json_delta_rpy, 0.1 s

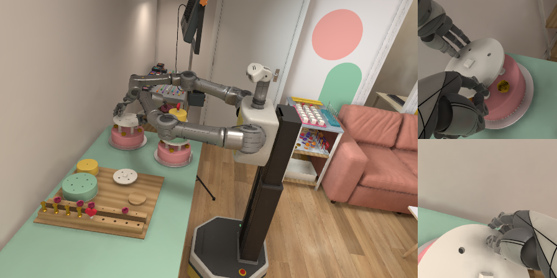R 829 -270 174, -16 6 -98, 89 -43 -17, 28, tips 26 88 116, 33 127 126, 6 137 133, -21 128 127. L 667 -188 175, -14 7 -99, -88 44 15, 0, tips 27 -86 102, 31 -118 131, 5 -44 71, -11 -41 64. Base. Camera 286 1298 1027, -1 -87 -50, -99 -7 15

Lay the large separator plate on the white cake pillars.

{"right": {"position": {"x": 0.1, "y": 0.1, "z": -3.1}, "grip": 0.12}, "left": {"position": {"x": 0.2, "y": 0.0, "z": -2.0}}}
